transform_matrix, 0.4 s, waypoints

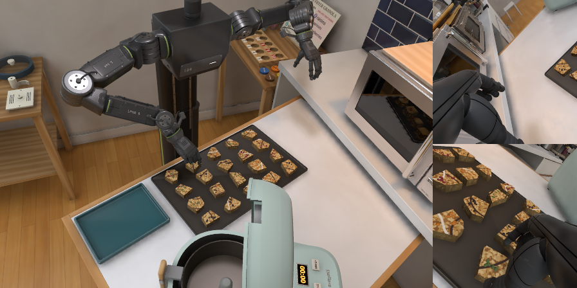R 397 -194 53, -6 20 -98, 96 28 0, 35, tips 12 7 105, 13 72 105, 5 37 63, -8 34 55, -18 33 50. L 401 299 297, 0 -1 -100, -100 0 0, 81, tips 13 10 103, 18 -89 104, 3 -90 105, -11 -90 102, -24 -88 86. Base. Camera 1141 -608 991, -58 40 -71, 53 85 5
right matrix: -0.270 0.961 -0.059 0.397 0.940 0.276 0.200 -0.194 0.208 -0.001 -0.978 0.053; gripper: 0.035; thumb: 0.012 0.007 0.105; index: 0.013 0.072 0.105; middle: 0.005 0.037 0.063; ring: -0.008 0.034 0.055; little: -0.018 0.033 0.050
left matrix: 0.001 -1.000 0.001 0.401 -1.000 -0.001 -0.008 0.299 0.008 -0.001 -1.000 0.297; gripper: 0.081; thumb: 0.013 0.010 0.103; index: 0.018 -0.089 0.104; middle: 0.003 -0.090 0.105; ring: -0.011 -0.090 0.102; little: -0.024 -0.088 0.086
base: 0.000 0.000 0.000

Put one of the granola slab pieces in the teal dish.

right matrix: -0.269 0.962 -0.056 0.397 0.940 0.274 0.202 -0.194 0.210 0.002 -0.978 0.027; middle: 0.004 0.037 0.062
